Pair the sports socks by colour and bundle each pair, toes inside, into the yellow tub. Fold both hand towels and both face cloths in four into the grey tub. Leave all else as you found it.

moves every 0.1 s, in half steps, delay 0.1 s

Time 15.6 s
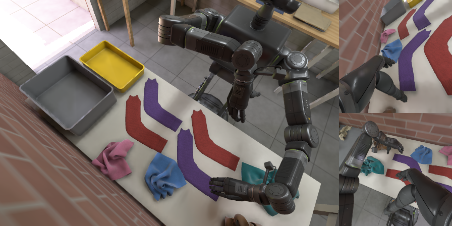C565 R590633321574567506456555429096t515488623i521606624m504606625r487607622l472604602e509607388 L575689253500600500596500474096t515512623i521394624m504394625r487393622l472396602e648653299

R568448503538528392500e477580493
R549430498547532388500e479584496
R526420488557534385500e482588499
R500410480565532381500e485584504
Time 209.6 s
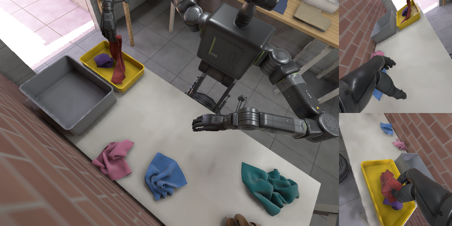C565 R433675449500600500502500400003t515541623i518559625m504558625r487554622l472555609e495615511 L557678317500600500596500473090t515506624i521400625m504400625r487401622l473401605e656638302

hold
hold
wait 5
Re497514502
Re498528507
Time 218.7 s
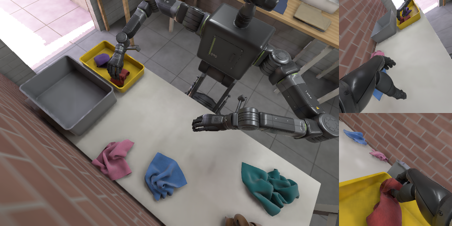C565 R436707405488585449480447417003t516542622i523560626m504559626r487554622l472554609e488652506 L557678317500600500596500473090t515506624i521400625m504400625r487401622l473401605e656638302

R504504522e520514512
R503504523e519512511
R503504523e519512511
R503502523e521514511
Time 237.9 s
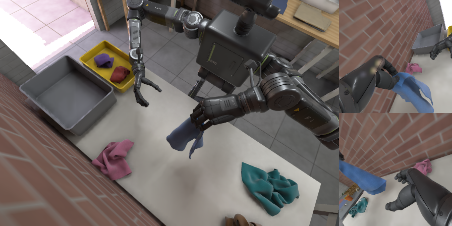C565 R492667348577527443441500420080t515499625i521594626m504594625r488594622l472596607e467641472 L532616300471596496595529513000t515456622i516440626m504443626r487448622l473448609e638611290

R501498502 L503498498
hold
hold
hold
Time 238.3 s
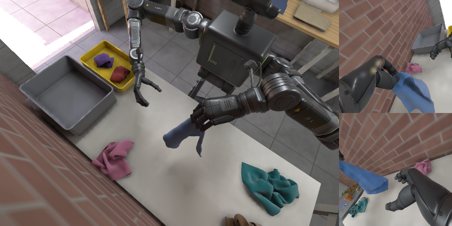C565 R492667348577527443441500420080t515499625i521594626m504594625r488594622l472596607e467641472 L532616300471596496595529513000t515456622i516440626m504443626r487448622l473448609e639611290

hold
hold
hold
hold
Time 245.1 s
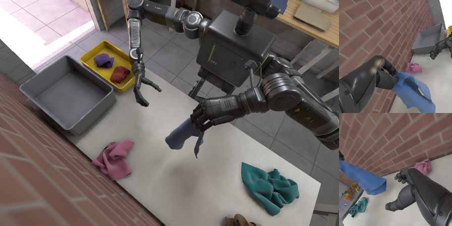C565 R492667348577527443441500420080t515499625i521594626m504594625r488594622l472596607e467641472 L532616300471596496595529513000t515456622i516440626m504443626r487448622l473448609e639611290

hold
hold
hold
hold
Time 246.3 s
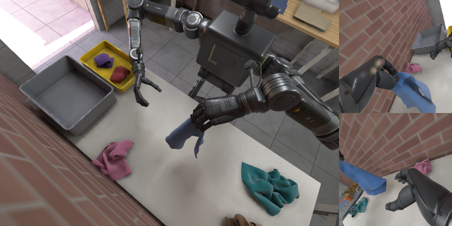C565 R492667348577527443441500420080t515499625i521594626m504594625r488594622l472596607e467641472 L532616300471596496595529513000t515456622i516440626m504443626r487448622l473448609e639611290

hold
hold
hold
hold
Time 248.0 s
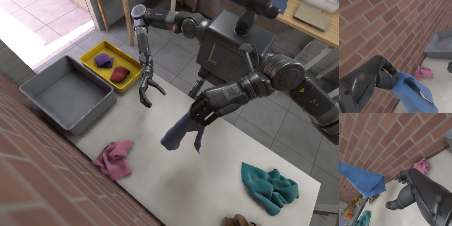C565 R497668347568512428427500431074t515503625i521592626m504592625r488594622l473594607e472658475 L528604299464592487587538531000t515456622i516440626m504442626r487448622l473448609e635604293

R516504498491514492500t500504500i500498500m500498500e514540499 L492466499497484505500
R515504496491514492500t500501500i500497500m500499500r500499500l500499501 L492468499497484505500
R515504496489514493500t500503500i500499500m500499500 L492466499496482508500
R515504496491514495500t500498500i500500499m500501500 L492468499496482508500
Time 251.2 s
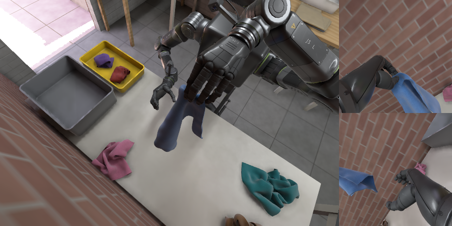C565 R507672344532478408406500467070t515504624i521589626m504590625r488590621l473590609e504701469 L518576298462582458555557561000t514456622i516440626m504442626r487447622l473448609e618583307

hold
hold
hold
hold
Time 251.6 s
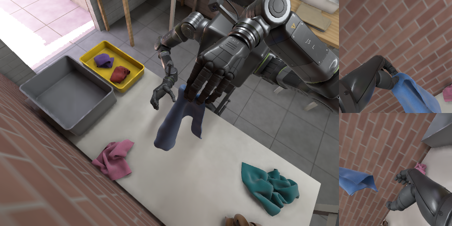C565 R507672344532478408406500467070t515504624i521589626m504590625r488590621l473590609e504701469 L518576298462582458555557561000t514456622i516440626m504442626r487447622l473448609e618583307

hold
hold
hold
hold
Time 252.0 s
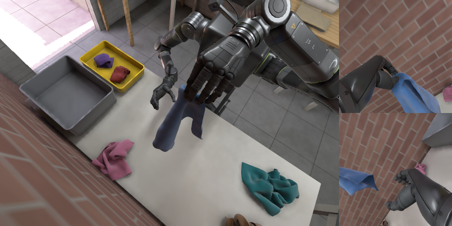C565 R507672344532478408406500467070t515504624i521589626m504590625r488590621l473590609e504701469 L518576298462582458555557561000t514456622i516440626m504442626r487447622l473448609e618583307

hold
hold
hold
hold
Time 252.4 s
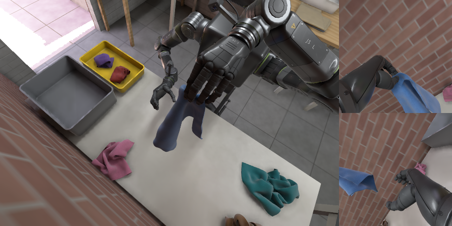C565 R507672344532478408406500467070t515504624i521589626m504590625r488590621l473590609e504701469 L518576298462582458555557561000t514456622i516440626m504442626r487447622l473448609e618583307

hold
hold
hold
hold
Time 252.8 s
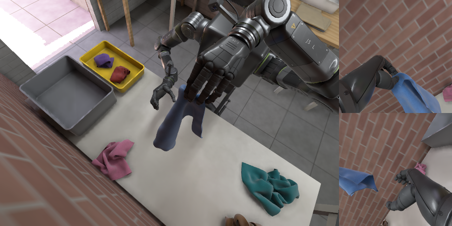C565 R507672344532478408406500467070t515504624i521589626m504590625r488590621l473590609e504701469 L518576298462582458555557561000t514456622i516440626m504442626r487447622l473448609e618583307

hold
hold
hold
hold
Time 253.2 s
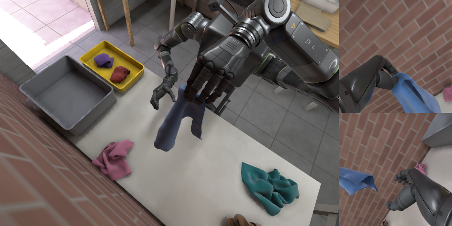C565 R507672344532478408406500467070t515504624i521589626m504590625r488590621l473590609e504701469 L518576298462582458555557561000t514456622i516440626m504442626r487447622l473448609e618583307

hold
hold
hold
hold
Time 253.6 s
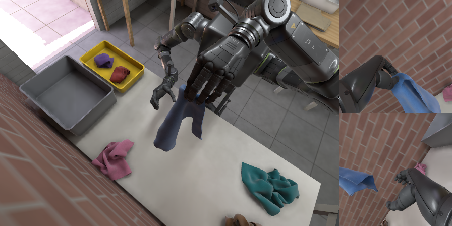C565 R507672344532478408406500467070t515504624i521589626m504590625r488590621l473590609e504701469 L518576298462582458555557561000t514456622i516440626m504442626r487447622l473448609e618583307

hold
hold
hold
R512494463493514498500t500504501r500498500l499500500
R523488426488526497500t500509501i500497500m500498500r500496500l500498500
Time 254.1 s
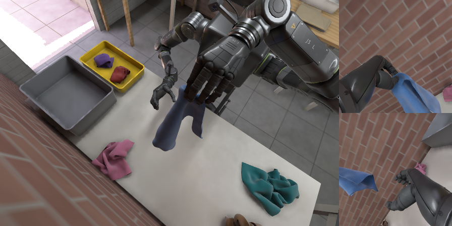C565 R507672344532478408406500467070t515504624i521589626m504590625r488590621l473590609e504701469 L518576298462582458555557561000t514456622i516440626m504442626r487447622l473448609e618583307

R531484407485528497500t500503500i500496500m500495500l500498500
R529484411486528498500t500507500m500498500r500496500l500498500
R524484417486526498500t500500499i500499500m500498500l499503499e564530381 L503498498
R522484424489522499500t500502500i500496500m500495500r500496500l499502499e525510389
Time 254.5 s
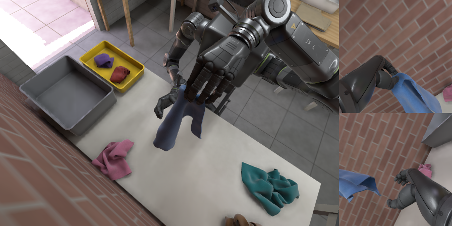C565 R512669327514468406401500485061t515510625i521586626m504586625r488586621l474584611e521715445 L518576298462582458555557561000t514456622i516440626m504442626r487447622l473448609e618583307

R519482430489518499500t500506500m500497500l499500499e494496395 L500498503
R515482435492516499500t501516498i500492499m500495499r500496500l499498499e497492406
R511482443494512499500t500501500i500497500m500496500l499503498e508492423
R509482450497508500500t500504500i500496500m500496500l499500498
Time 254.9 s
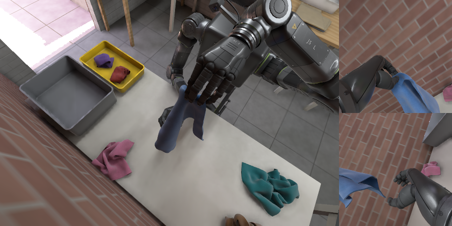C565 R516665312500460408400500500048t516518624i521581625m504583625r488582621l473582611e524716424 L518576298462582458555557561000t514456622i516440626m504442626r487447622l473448609e618583307

R504482456t499492501i500501500m500499500l499501499
R498500501500500500500l500499500
Ri500501500
Rt500498500
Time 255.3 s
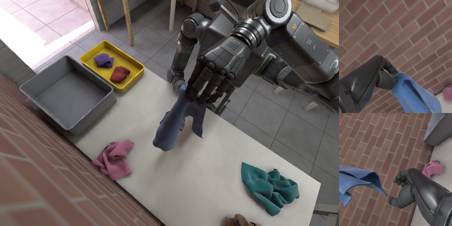C565 R517664308498459409400500502048t515516624i521579625m504580625r488580621l472583609e525715419 L519576298462582458555557561000t514456622i516440626m504442626r487447622l473448609e618583307

hold
hold
hold
hold
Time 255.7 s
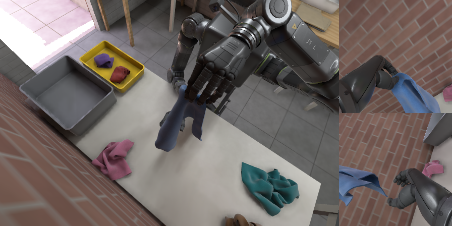C565 R517664308498459409400500502050t515514625i521579625m504580625r488580621l473582609e525715419 L518576298462582458555557561000t514456622i516440626m504442626r487447622l473448609e618583307

hold
hold
hold
hold
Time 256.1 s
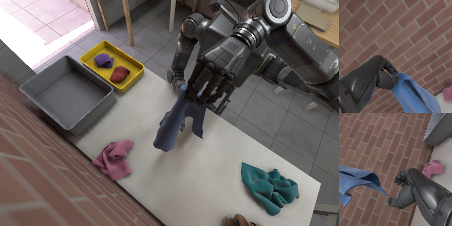C565 R517664308498459409400500502050t515514625i521579625m504580625r488580621l473582609e525715419 L518576298462582458555557561000t514456622i516440626m504442626r487447622l473448609e618583307

hold
hold
hold
hold
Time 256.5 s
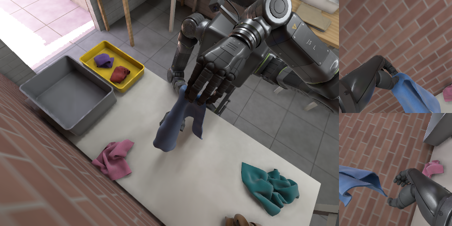C565 R517664308498459409400500502050t515514625i521579625m504580625r488580621l473582609e525715419 L518576298462582458555557561000t514456622i516440626m504442626r487447622l473448609e618583307

R500500500 L498500501
Re500492503 Le502496499
R500500500e499482506 Le505490496
R500500503e499474511 L501500502e506484495
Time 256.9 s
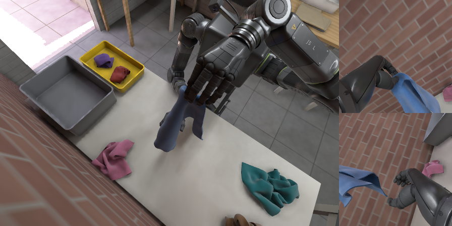C565 R517665308498459409400500502050t515514625i521579625m504580625r488580621l473582609e525715419 L518577298462582458555557561000t514456622i516440626m504442626r487447622l473448609e618583307

Re499468511 Le508482494
Re499464511 Le508478494
Re499458511 Le508474494
Re499456511 Le508472494
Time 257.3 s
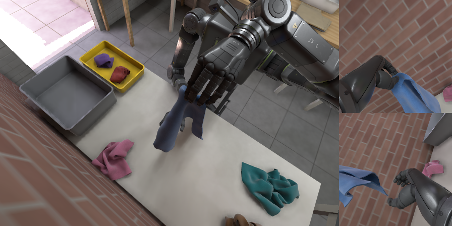C565 R517664308498459409400500502050t515514625i521579625m504580625r488580621l473582609e525708421 L518577298462582458555557561000t514456622i516440626m504442626r487447622l473448609e620579306

Re499456508 L500498503e508472494
Re499458508 Le505474493
Re499460506 Le505476493
R500498500e498466504 Le503478495
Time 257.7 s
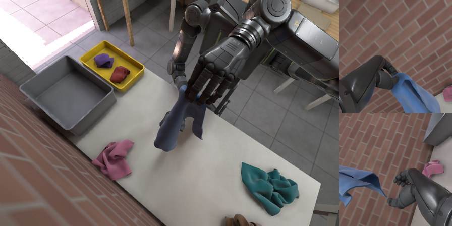C565 R517665308498459409400500502050t515514625i521579625m504580625r488580621l473582609e525699423 L518577298462582458555557561000t514456622i516440626m504442626r487447622l473448609e621573304

Re500472503 L501496502e502482496
Le500488497
R500496503
L500498503
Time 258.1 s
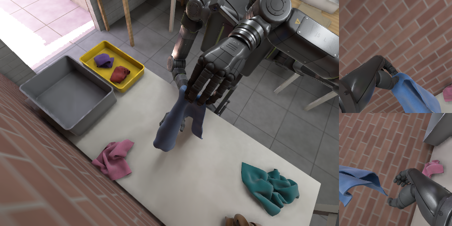C565 R517665308498459409400500502050t515514625i521579625m504580625r488580621l473582609e525693424 L518577298462582458555557561000t514456622i516440626m504442626r487447622l473448609e622569303

hold
hold
hold
hold
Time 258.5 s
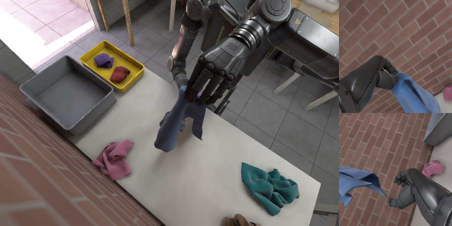C565 R516665308498459409400500502050t515514625i521579625m504580625r488580621l473582609e524693424 L518577298462582458555557561000t514456622i516440626m504442626r487447622l473448609e622569303

hold
hold
hold
R501498502
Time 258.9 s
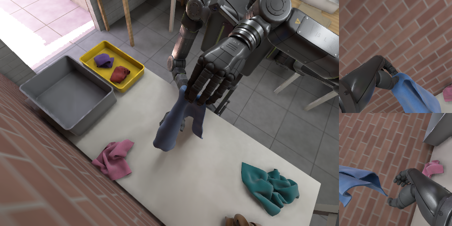C565 R517664308498459409400500502050t515514625i521579625m504580625r488580621l473582609e524693424 L518577298462582458555557561000t514456622i516440626m504442626r487447622l473448609e622569303

hold
hold
hold
hold
hold
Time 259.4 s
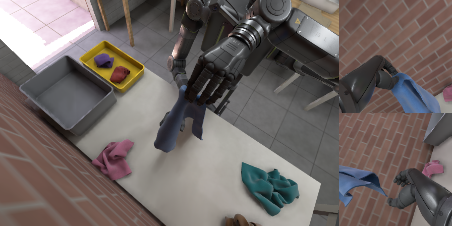C565 R517664308498459409400500502050t515514625i521579625m504580625r488580621l473582609e525693424 L518577298462582458555557561000t514456622i516440626m504442626r487447622l473448609e622569303

R500496500
R501484489
R501472476498502501500
R502470470
R503472472
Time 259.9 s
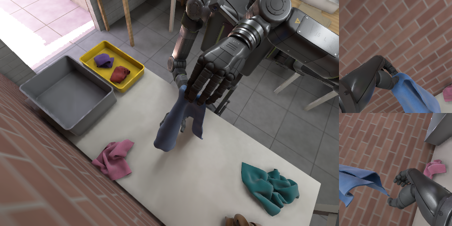C565 R517662306498459409400500503050t515514625i521579625m504580625r488580621l473582609e525693421 L518577298462582458555557561000t514456622i516440626m504442626r487447622l473448609e622569303

R500476474
R500482477
R498484478
R501484479
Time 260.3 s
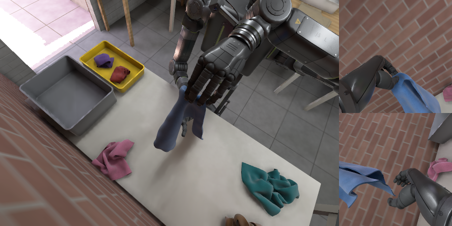C565 R517657300497458409400500503050t515514625i521579625m504580625r488580621l473582609e527691415 L518577298462582458555557561000t514456622i516440626m504442626r487447622l473448609e622569303

R500484480
R500486480
R498488481e491486476
R498490481e484484477
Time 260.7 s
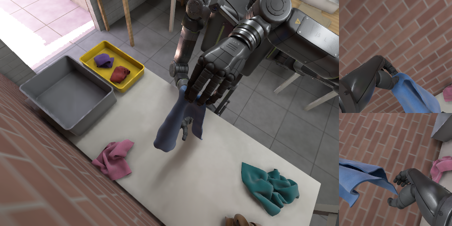C565 R517655295497458409400500503050t515514625i521579625m504580625r488580621l473582609e528690410 L518577298462582458555557561000t514456622i516440626m504442626r487447622l473448609e622569303

R498492484e483486478
R497496487e487490480
R498496494e491494489
R499496498e496496495
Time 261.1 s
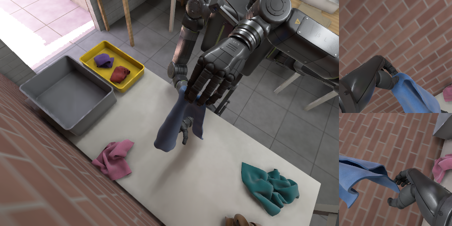C565 R517653291497458409400500503050t515514625i521579625m504580625r488580621l473582609e525687405 L518577297462582458555557561000t514456622i516440626m504442626r487447622l473448609e622569303

Re499500498
hold
hold
hold
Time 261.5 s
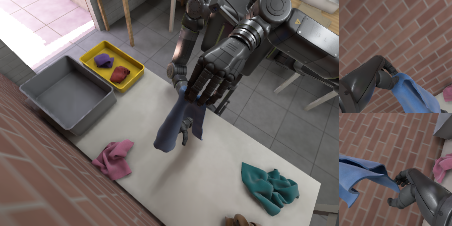C565 R517653290497459409400500503050t515514625i521579625m504580625r488580621l473582609e524687405 L518577297462582458555557561000t514456622i516440626m504442626r487447622l473448609e622569303

hold
hold
hold
hold
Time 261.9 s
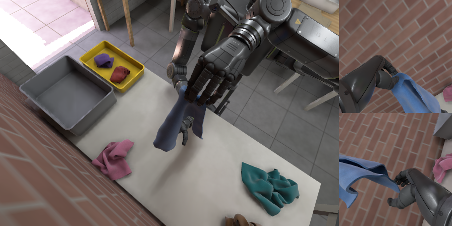C565 R517653290497459409400500503050t515514625i521579625m504580625r488580621l473582609e524687405 L518577297462582458555557561000t514456622i516440626m504442626r487447622l473448609e622569303

hold
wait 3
Rt500503500i500497500m500497500r500497500l500497500
Rt500506499m500499500
Rt500501500i500499500r499500500l500501500
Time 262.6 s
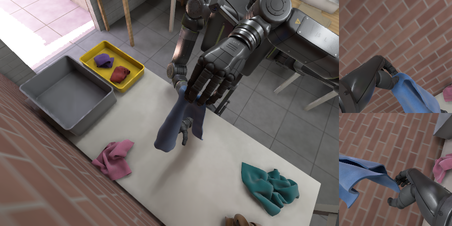C565 R517653290497459409400500503048t515515624i521578625m504578625r488579621l473581609e524687405 L518577298462582458555557561000t514456622i516440626m504442626r487447622l473448609e622569303

Rt500503500i500498500m500499500r500499500l500499500
Rt501510499i500494500m500496500r500496500l500496500
Rt500502500i500497500m500497500r500497500l500498500
Rt500505499i500497500r500498500l500497500
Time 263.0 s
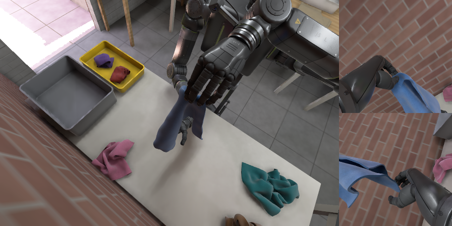C565 R517653290497459409400500503037t515523624i521573625m504576625r488576622l473578609e524687405 L518577297462582458555557561000t514456622i516440626m504442626r487447622l473448609e622569303

Rt499496500i500501500m500498500r500499500
Rt500500501i500498500m500497500r500496500l500497500
Rt500501500m500499500l500497500
Rt500499500i500499500r500499500l500501500
Rt500503500i500498500m500499500r500499500l500499500
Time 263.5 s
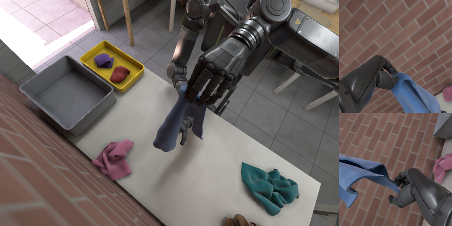C565 R517653290497459409400500503035t515522624i521572625m504573625r488572622l473575609e524687405 L518577297462582458555557561000t514456622i516440626m504442626r487447622l473448609e622569303

Rt501511498i500494499m500497500r500497500l500496500
Rt500502500i500497500l500497500
Rt499500500m500500501l500497500
Rt500509498i500495499m500497499
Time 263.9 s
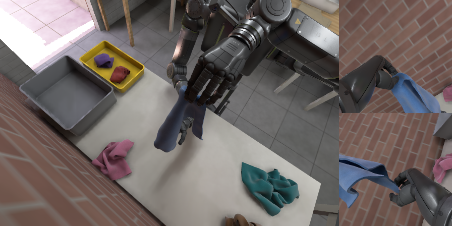C565 R517653290497459409400500503027t516528623i521568625m504571625r488569622l473572609e524687405 L518577297462582458555557561000t514456622i516440626m504442626r487447622l473448609e622569303

Rt500500501i500498500m500497500r500497500l500497500
Rt500500501m500495500l500497500
Rt500495502i500503501m500499501
Rt501507498i500496499m500499499
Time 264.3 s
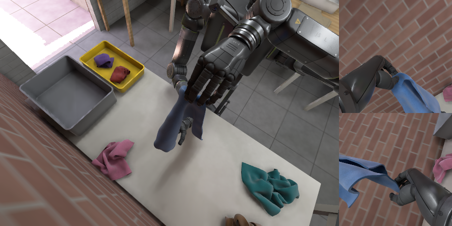C565 R517653290497459409400500503023t515529624i521566625m504567625r488566621l473569609e524687405 L518577297462582458555557561000t514456622i516440626m504442626r487447622l473448609e622569303

Rt500503500i500497500m500497500r500497500l500497500
Rt500505499i500498500m500498500l500497500
Rt499496501i500502501m500501501r500499500l500499500
Rt500498500i500501500m500499500r500499500l500499500
Rt501508498i500495499m500497499r500497500l500496500
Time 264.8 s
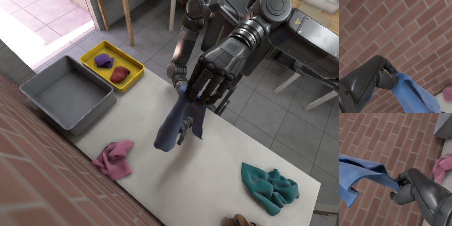C565 R517653290497459409400500503019t515531624i521564625m504566625r488564622l473566609e524687405 L518577297462582458555557561000t514456622i516440626m504442626r487447622l473448609e622569303

Rt500502500i500497500m500496500
Rt500501501i500497500m500495500
Rt500505499i500497500m500498500
Rt500498500i500501500
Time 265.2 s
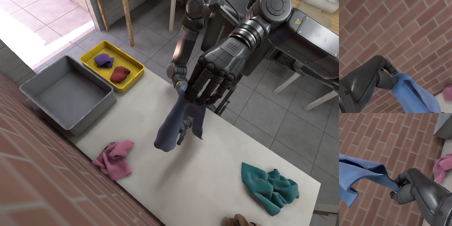C565 R517653290497459409400500503012t515534624i521561625m504561625r488561621l473562609e524687405 L518577297462582458555557561000t514456622i516440626m504442626r487447622l473448609e622569303

Rt500504499i500498500m500498500
Rt499496501i500501500m500500501r500497500l500497500
Rt500500501i500498500m500499500r500496500
Rt501510497i500494498m500497499r500495500l500495500
Rt500501501i500498501m500497500r500499500l500499500
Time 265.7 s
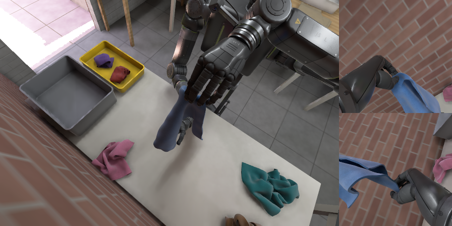C565 R517653290497459409400500503010t515535624i521560625m504560625r488558622l473560609e524687405 L518577297462582458555557561000t514456622i516440626m504442626r487447622l473448609e622569303

Rt500506498i500498499m500498499r500497500l500497500
Rt501514495i499493497m500496498r500497500
Rt503524489i499487495m500493497r500496500l500496500
Rt504529485i499483493m500492497
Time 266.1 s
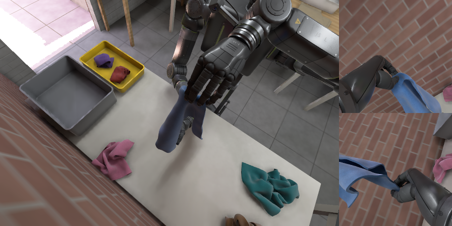C565 R517653290497459409400500503002t516540623i521557624m504557624r488555622l473557610e524687405 L518577297462582458555557561000t514456622i516440626m504442626r487447622l473448609e622569303

hold
Rt504528485m501493497
Ri499482492
Rt504528485r500499500
